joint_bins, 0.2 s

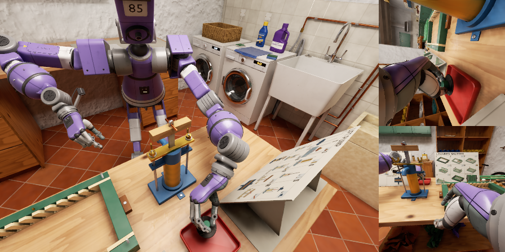R joints 54 104 -42 144 29 -15 101, 411 -196 107, 14 59 -80, 98 1 18, 28, tips 15 17 124, 15 77 125, 7 43 74, -10 41 66. L joints 100 15 -38 44 75 -58 -99, 775 103 68, 67 -1 -74, 1 100 0, 13, tips 15 -34 124, 21 -65 126, 4 -58 125, -12 -54 122. Torso joints 325. Base. Camera 941 -24 572, -74 25 -63, 28 96 5

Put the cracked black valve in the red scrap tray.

128 128 128 128 128 128 128 73 128 128 128 128 128 128 128 128 128 128 128 128 129 126 128 123 129 128 125 0 128 128 128 128 128 128 128 128 128 128 128 128 128 128 128 128
